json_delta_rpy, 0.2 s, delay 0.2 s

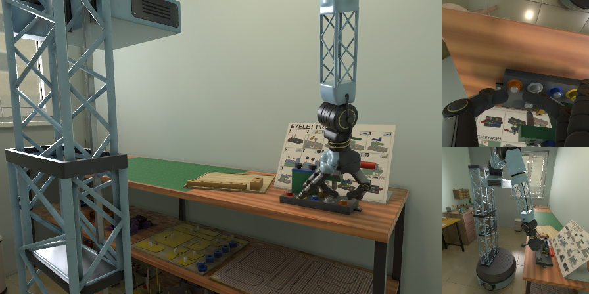R 579 -409 49, 35 3 -94, -18 98 -3, 24, tips 0 -25 158, 30 123 159, 0 23 160, -30 123 158. Base. Camera -396 -732 332, 76 64 -12, 65 -76 -1

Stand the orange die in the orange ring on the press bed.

{"arm": {"position": {"x": -11.6, "y": 12.0, "z": 16.0}, "grip": 0.28, "thumb": {"thumb_x": 0.0, "thumb_y": -6.8, "thumb_z": 0.6}, "middle": {"middle_x": 0.0, "middle_y": 7.1, "middle_z": 0.5}}}
